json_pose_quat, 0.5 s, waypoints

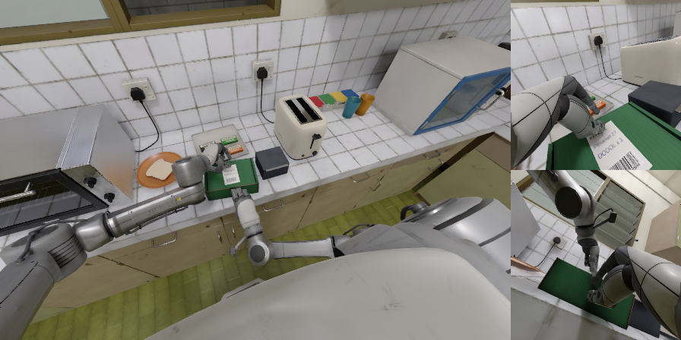R 488 -95 52, 89 4 -46, 46 -10 88, 6, tips 16 35 134, 17 66 135, 7 47 80, -11 44 71. L 626 -124 98, 9 -48 -87, -89 36 -29, 6, tips 16 -35 134, 17 -67 135, 7 -47 80, -11 -43 72. Base. Head -23 53. Camera 124 -30 694, 55 -24 -80, -39 -92 0
{"right": {"position": [0.488, -0.095, 0.052], "rotation": [0.336, 0.626, 0.579, 0.399], "gripper": 0.006, "thumb": [0.016, 0.035, 0.134], "index": [0.017, 0.066, 0.135], "middle": [0.007, 0.047, 0.080], "ring": [-0.011, 0.044, 0.071]}, "left": {"position": [0.626, -0.124, 0.098], "rotation": [0.091, 0.515, -0.819, 0.237], "gripper": 0.006, "thumb": [0.016, -0.035, 0.134], "index": [0.017, -0.067, 0.135], "middle": [0.007, -0.047, 0.080], "ring": [-0.011, -0.043, 0.072]}, "base": [0.000, 0.000, 0.000], "head": [-0.401, 0.921]}

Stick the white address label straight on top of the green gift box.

{"right": {"position": [0.490, -0.096, 0.051], "rotation": [0.336, 0.627, 0.580, 0.398], "thumb": [0.016, 0.034, 0.134], "index": [0.016, 0.068, 0.135]}, "left": {"position": [0.605, -0.120, 0.091], "rotation": [0.091, 0.515, -0.819, 0.238], "gripper": 0.008, "thumb": [0.016, -0.032, 0.135], "index": [0.016, -0.067, 0.135]}, "head": [-0.400, 0.921]}
